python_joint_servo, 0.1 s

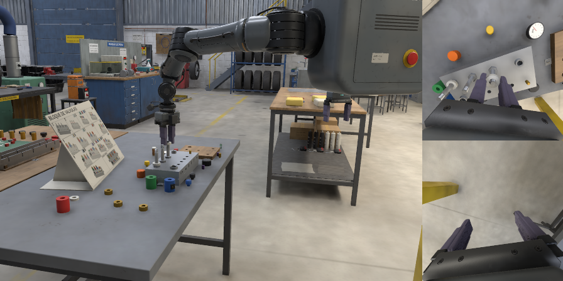R joints 101 43 -116 93 -71 7 139, 518 -289 205, 0 0 -100, 0 100 0, 94. L joints 85 41 -112 51 -69 12 -47, 583 460 126, 0 0 -100, 50 -86 0, 29. Torso joints 537. Base. Camera -891 730 485, 93 -29 -23, -29 -96 2
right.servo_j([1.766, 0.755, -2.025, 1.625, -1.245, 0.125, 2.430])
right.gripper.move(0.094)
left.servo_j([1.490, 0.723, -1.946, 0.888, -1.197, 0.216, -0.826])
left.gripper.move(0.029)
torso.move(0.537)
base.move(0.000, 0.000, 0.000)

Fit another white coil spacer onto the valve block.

left.servo_j([1.448, 0.699, -1.950, 0.843, -1.160, 0.223, -0.835])
left.gripper.move(0.023)
